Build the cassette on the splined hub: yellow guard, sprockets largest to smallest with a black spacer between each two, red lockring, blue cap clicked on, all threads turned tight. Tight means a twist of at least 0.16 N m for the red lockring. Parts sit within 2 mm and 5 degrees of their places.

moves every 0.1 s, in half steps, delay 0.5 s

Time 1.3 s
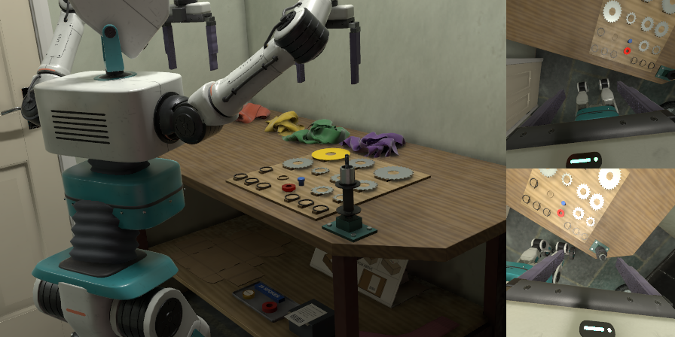C518 R539575627500600500586500450128e521538560 L453571688500600500586500450128e380521692

hold
R500496500 L500496500
R500484500e500484500 L500484500e500484500
R500468500e500466500 L500468500e500466500
R500454500e498456500 L500454500e500458500
R500450500e498454502 L500450500e502458498
R500452500e498456502 L500454500e502458498
R500460500e500460500 L500460500e500460500
R500462500e500462500 L500462500e500460500
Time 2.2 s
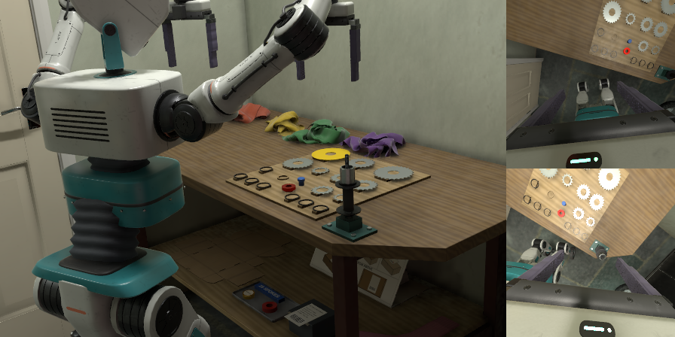C518 R539572627500600500586500450128e521537560 L453568688500600500586500450128e380520692

R500462500e500462500 L500462500e500460500
R500462500e500460500 L500460500e500460500
R500464500e502462498 L500464500e500460502
R500474500e504468496 L500474500e496462504
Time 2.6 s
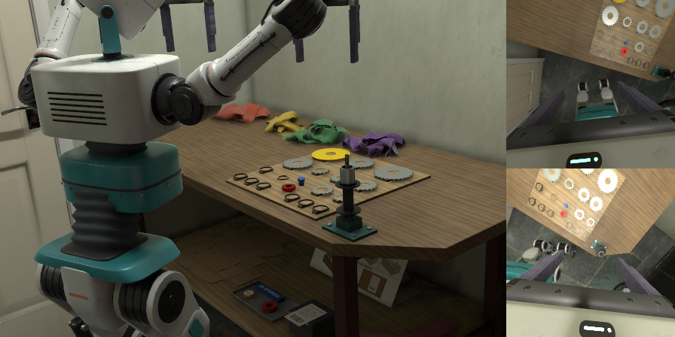C518 R539562626500600500586500450128e521527561 L453558688500600500586500450128e381511692

hold
R500498500
hold
hold
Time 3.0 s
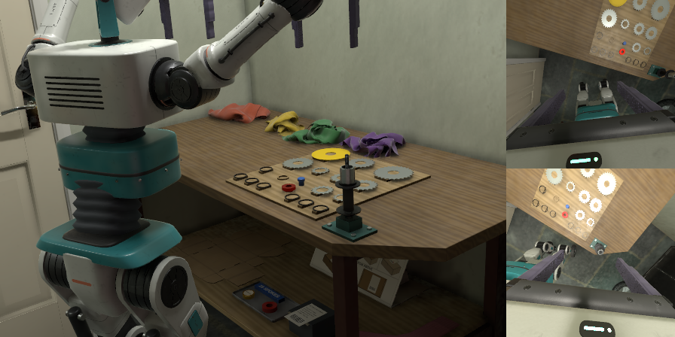C518 R539553626500600500586500450128e521518561 L453549688500600500586500450128e381502692

hold
hold
B498500495
B493500487
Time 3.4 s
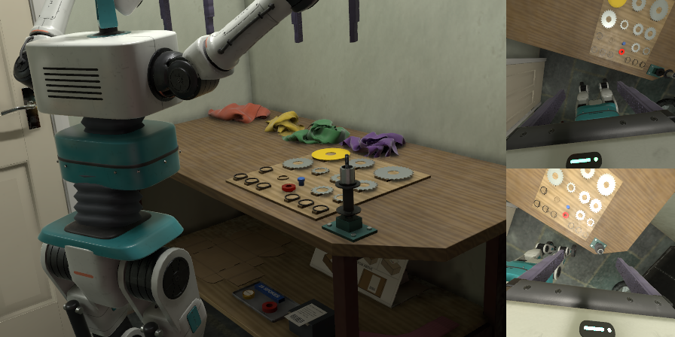C518 R539551627500600500586500450128e521514560 L453547688500600500586500450128e380497693

L500498498 B488500478
B484500469
R500500496 B480501460
L502500498 B476501452
B472502445
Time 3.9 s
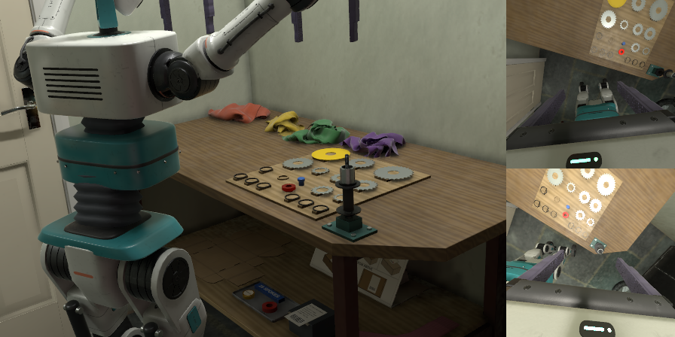C518 R539551626500600500586500449128e521514559 L454547688500600500586500449128e381497692

R500498496 B469502439
B466502433
B464502429
B463503425
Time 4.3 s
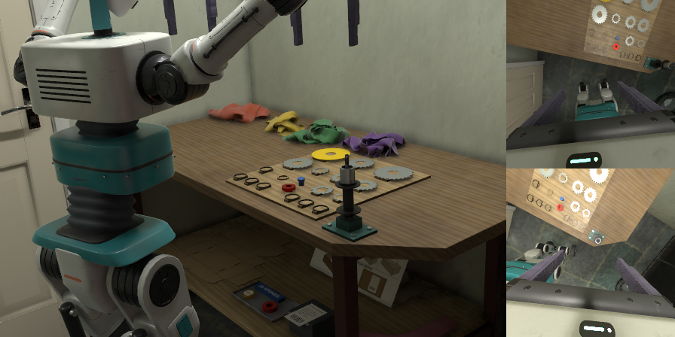C518 R537551607500600500581500442128e512514543 L457547677500600500581500442128e385497688

B461503422
B460503421
B460503421
B461503421
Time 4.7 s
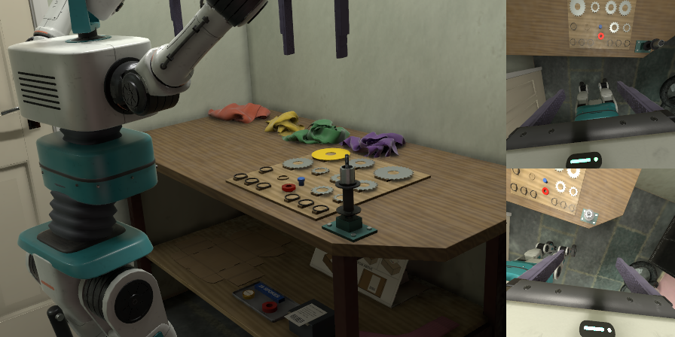C518 R526551572500600500569500427128e490514513 L461547655500600500569500427128e393497680

B462503423
B463502426
B464502430
B467502435
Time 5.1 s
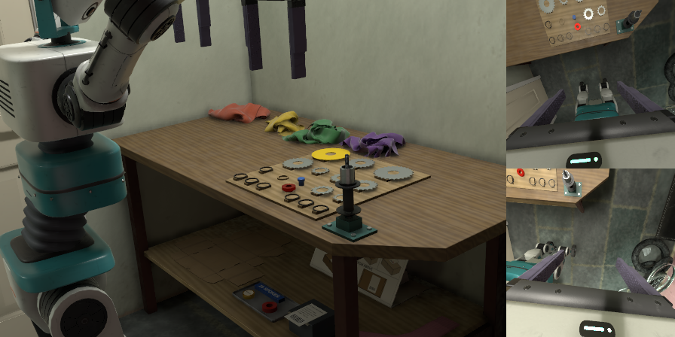C518 R504551530500600500550500413128e455514482 L460547626500600500550500413128e400497667

B470502441
B474501447
B477501454
B481501462
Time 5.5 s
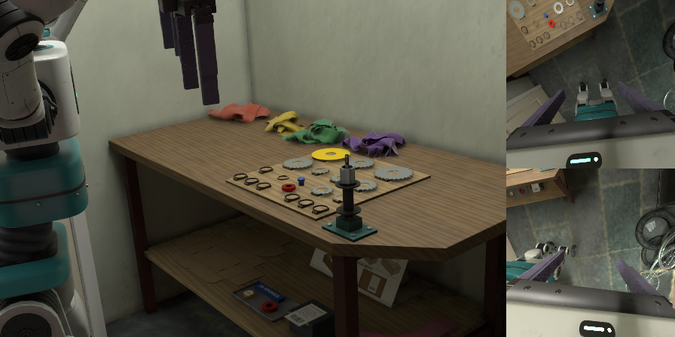C518 R472551495500600500527500404128e413514460 L453547599500600500528501404128e404497653

R502500502 B485501471
B490500480
B495500489
R504500502 L502500502 B501500497
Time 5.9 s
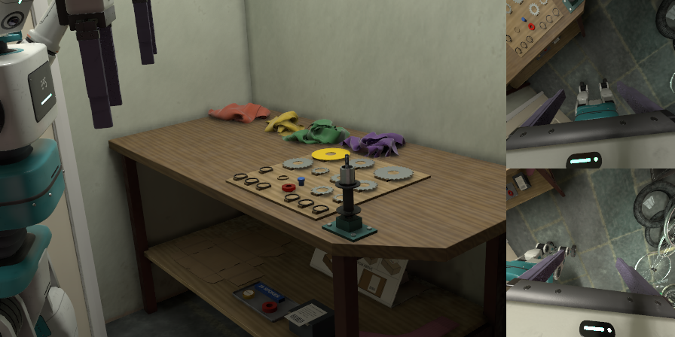C518 R442551474500600500509500400128e378514450 L442546579500600500509500400128e404497641

B508500501
R502500502 B517500502
R502502500 L504502500 B527500503
B536500504
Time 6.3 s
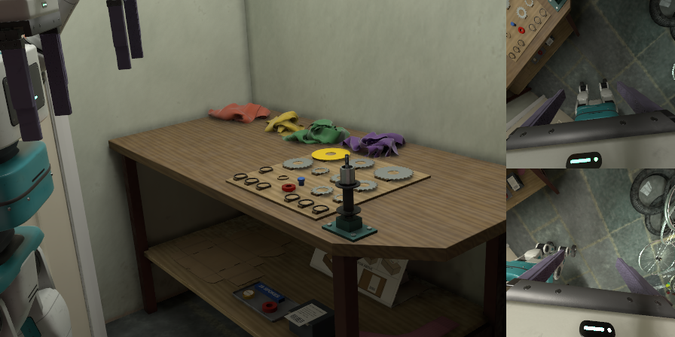C518 R425551465500600500500500400128e359514448 L435546570500600500500500400128e403497635

B544500505
B550500505
B556500506
B561500506
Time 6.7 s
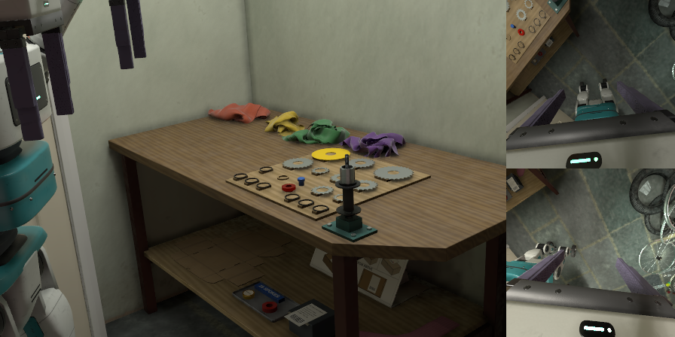C518 R428550465500600500499500400128e362514448 L438546570500600500499500400128e407497636

B564500507
B566501507
B567501507
B566500507
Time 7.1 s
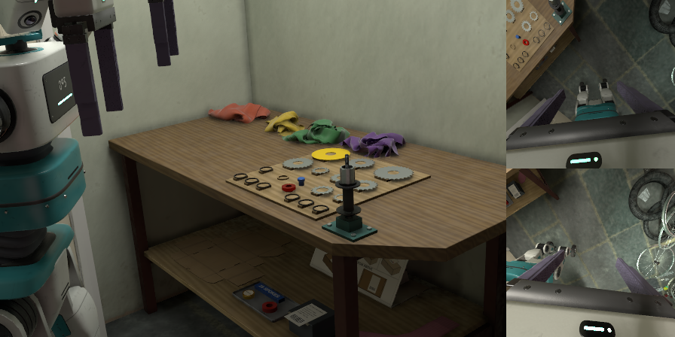C518 R449551466500600500501500400128e383514448 L458546571500600500501500400128e425497636

B564500507
B561500506
B556501506
B549501505
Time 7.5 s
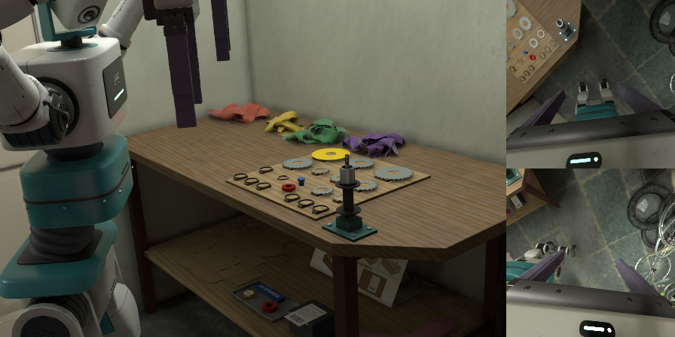C518 R479551468500600500503500400128e414514449 L486547574500600500503500400128e452497638

B542500504
B535500504
B526500503
B517500502
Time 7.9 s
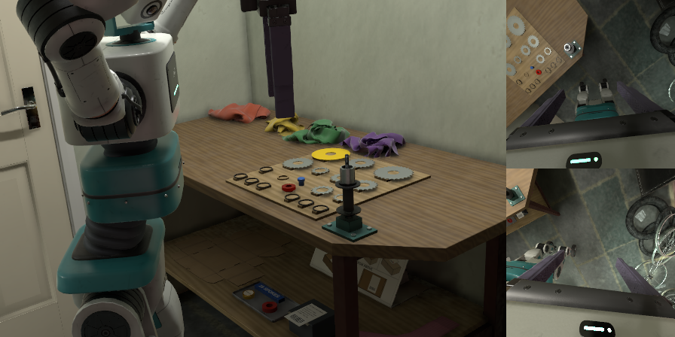C518 R511551471500600500505500400128e445514451 L515547577500600500505500400128e479497640

B508500501
hold
hold
hold
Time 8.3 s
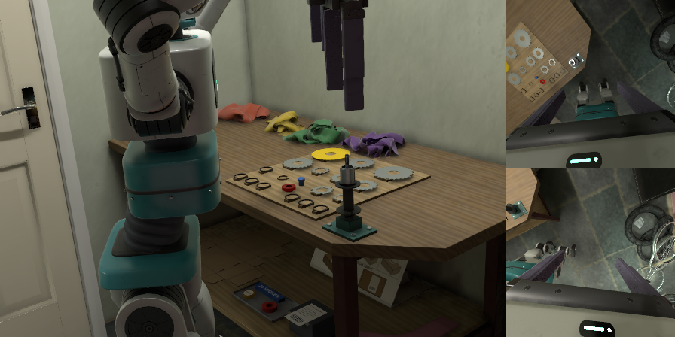C518 R532551474500600500506500400128e466514452 L535547579500600500506500400128e498497643

hold
L503518528500494500500
L504536556500490500500
L506548578500486500500
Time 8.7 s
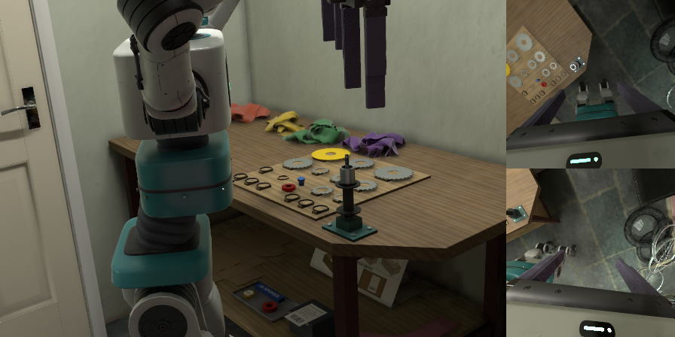C518 R536551475500600500507500400128e471514453 L539547580500600500507500400128e502497643

L509554590500484498500e484514582
L507558592500484498500e478518583
L505556592500482500500e480524578
L507556592500482500500e481528574
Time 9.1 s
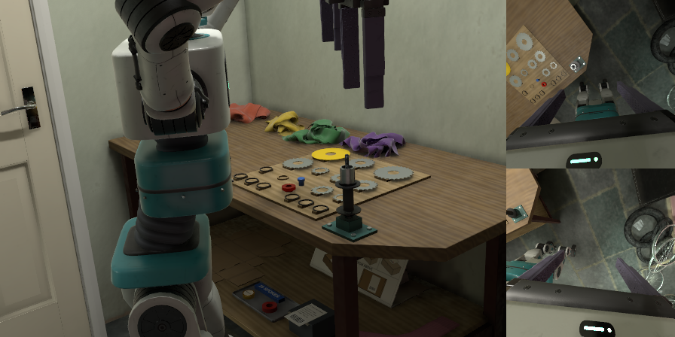C518 R536551474500600500507500400128e471514453 L539548582500600500509500400128e502497646

L507558594502484500500e479530570
L507558594502484500500e477534567
L507558592502482500500e474538563
L507558592502482500500e472540561
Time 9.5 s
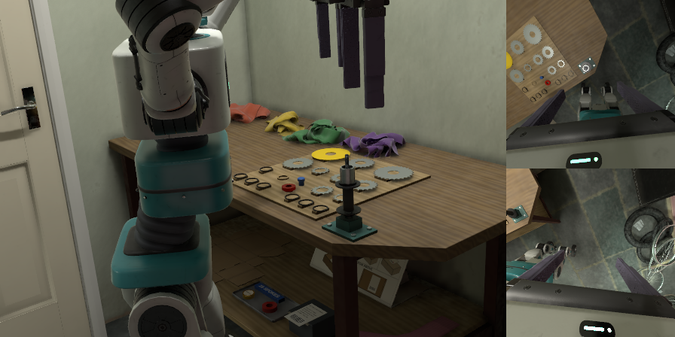C518 R536551475500600500507500400128e471514453 L541560601501600500520500402128e499501664

L507558592502484498500e472542557
L507556594502484498500e469542553
L507556594502482500500e473552551
L507558592502482500500e477562549
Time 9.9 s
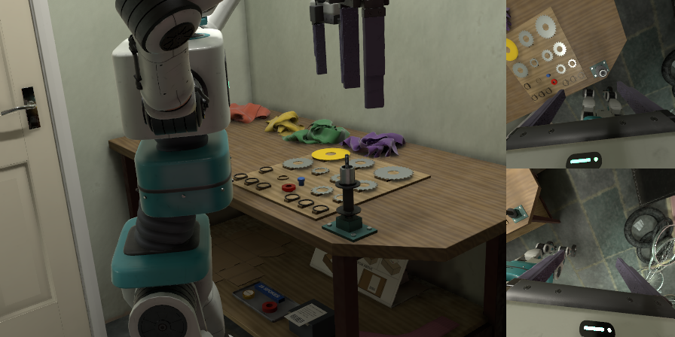C518 R536551475500600500507500400128e471514453 L543573622502600500533500406128e494508680

L507558592502484500500e475568547
L507558594502484498500e470564541
L507558594502482498500
L507558592502482500500
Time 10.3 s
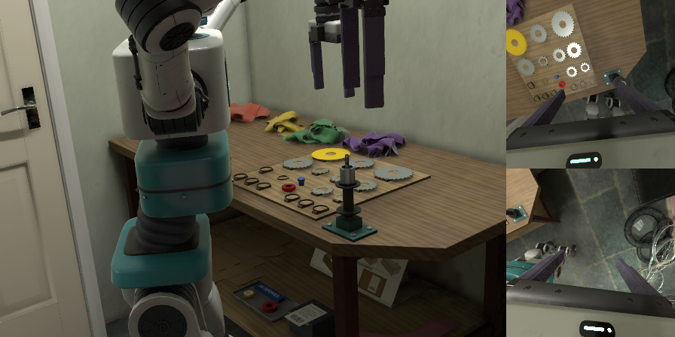C518 R536551475500600500507500400128e471514453 L545586643503600501545500411128e488518693

L507558592502484500500e474550523
L507558594502484498500
L507558594502482498500
L507556592502482500500
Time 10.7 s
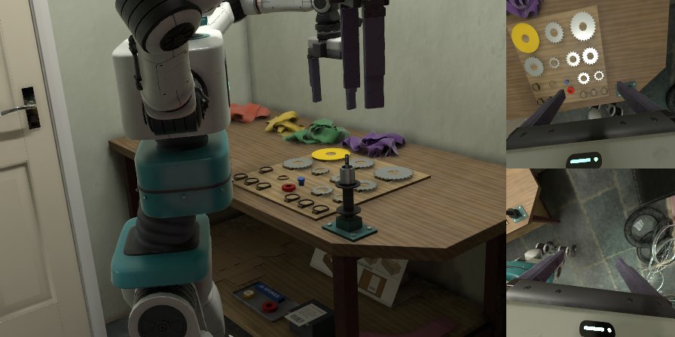C518 R536551475500600500507500400128e471514453 L546599663503600501556500417128e482532704

L507556592504482500500
L507558594504482498500
L507558594502484498500
L507556592502484498500
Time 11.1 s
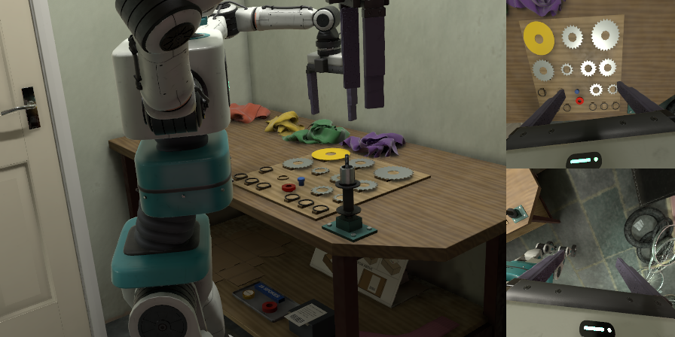C518 R536551475500600500507500400128e471514452 L548612684503600502567500425128e476543709

L509556592502482498500
L509556592502482498500e524524496
L509558592504484498500
L509556590504484498500
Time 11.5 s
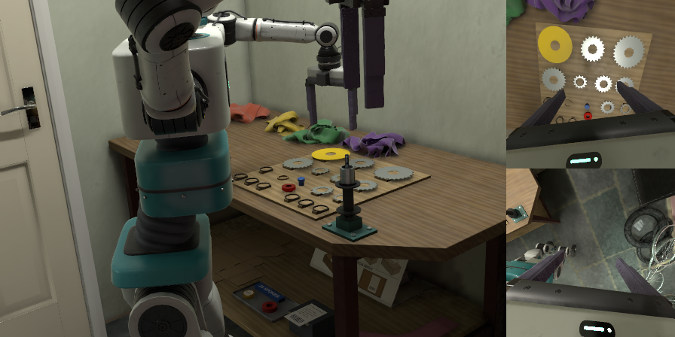C518 R536551475500600500507500400128e471514452 L550623702502600504575500434128e474548711

L509552586502484498500
L509542567502488498500
L509530547502492498500
L506514523
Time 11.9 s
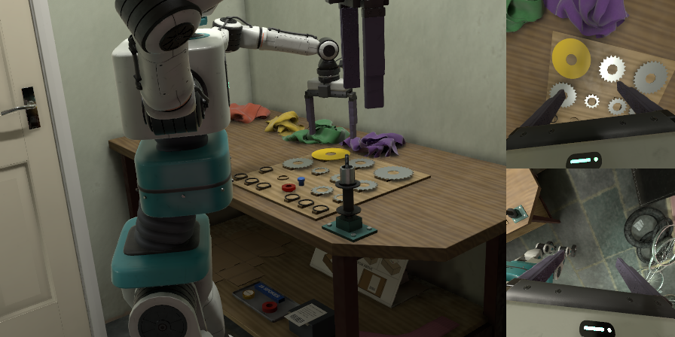C518 R536551475500600500507500400128e471514452 L551636723503600504583500445128e478553710

L503504508502498500500
hold
hold
L498518500
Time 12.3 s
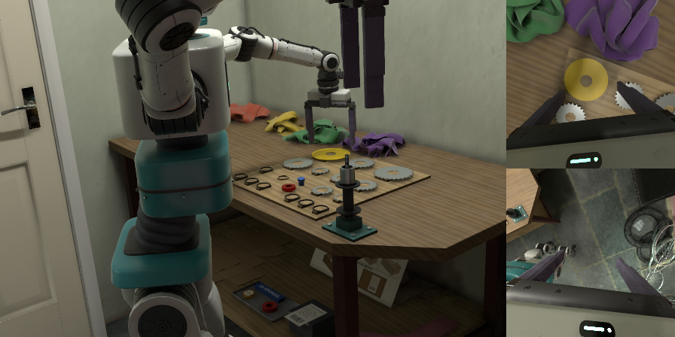C518 R536551475500600500507500400128e471514453 L553649744503600505590500456128e488559706

L492536501502500500500
L494540499
L498530500
L500516500
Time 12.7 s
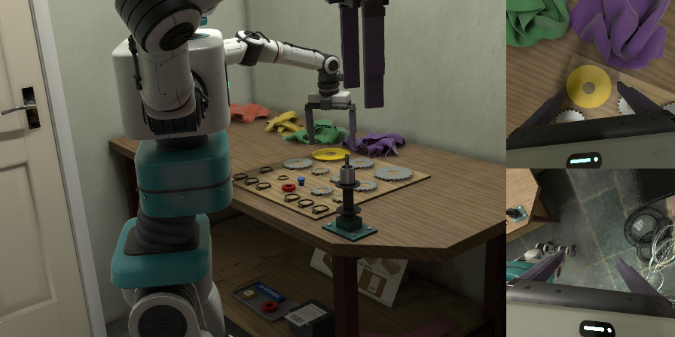C518 R536551475500600500507500400128e471514453 L553651747503600506591500458128e491562705

hold
hold
L500500500500500500486
hold
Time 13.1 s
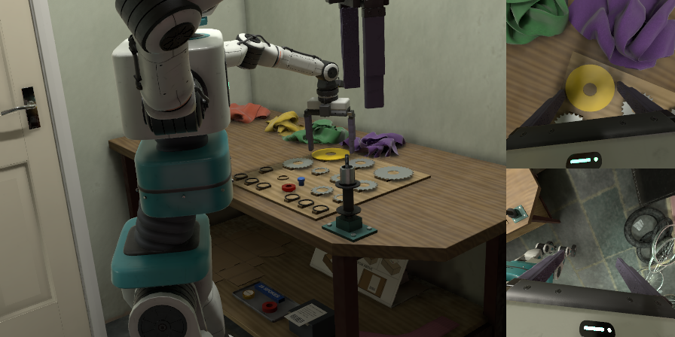C518 R536551475500600500507500400128e471514453 L552657747503600507591500458128e491564704

hold
hold
hold
hold
L499472494
